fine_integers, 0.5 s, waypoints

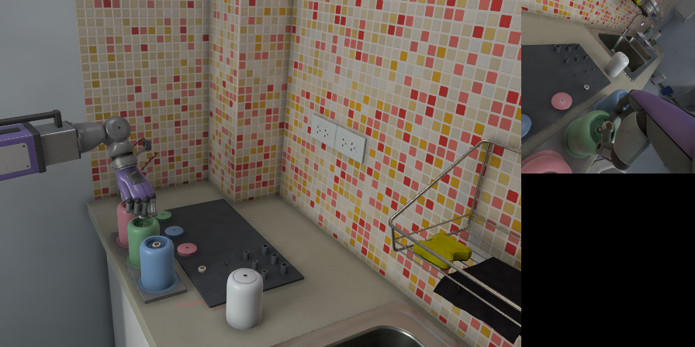R 593 -182 137, 1 12 -99, -7 -99 -12, 0, tips 18 33 104, 18 62 104, 7 32 73, -8 28 67, -17 31 59. Base. Camera -36 -1105 746, 70 59 -40, 66 -75 5
59316,-18171,13702,-30194,1124,-32,0,1812,3272,10414,1829,6246,10417,697,3225,7323,-789,2827,6674,-1671,3124,5857,0,0,0

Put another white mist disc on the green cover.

59242,-18174,12327,-30171,1119,-38,0,1835,3562,10247,1843,5916,10287,691,3222,7308,-801,2827,6525,-1624,3131,5925,-15,-5,0
